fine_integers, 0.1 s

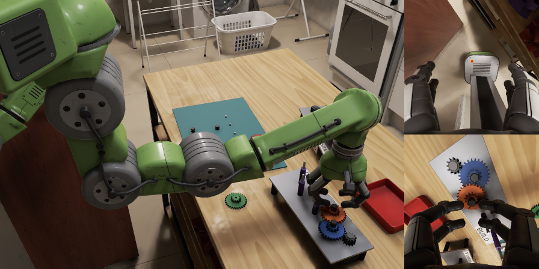R 380 -571 97, 0 0 -100, -32 95 0, 22, tips 18 -19 130, 18 19 131, -18 19 130, -18 -19 131. L 363 138 106, 0 0 -100, 0 -100 0, 126, tips 18 74 147, 18 -74 147, -18 -74 147, -18 74 147. Base. Camera -285 -589 762, 70 37 -61, 44 -90 -4
38007,-57122,9717,5061,-30999,-33,2240,1843,-1930,13020,1842,1910,13065,-1842,1925,13048,-1842,-1939,13051,36271,13764,10591,-31406,-1,31,12610,1842,7401,14657,1843,-7409,14653,-1842,-7409,14653,-1842,7409,14653,0,0,0

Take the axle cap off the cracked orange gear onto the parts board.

38033,-57103,8406,5059,-31011,-13,1432,1843,-1430,13020,1842,1410,13065,-1842,1425,13048,-1842,-1439,13051,36265,13786,10589,-31416,-1,15,12610,1842,7402,14656,1842,-7410,14652,-1842,-7410,14652,-1842,7410,14652,2,-2,1
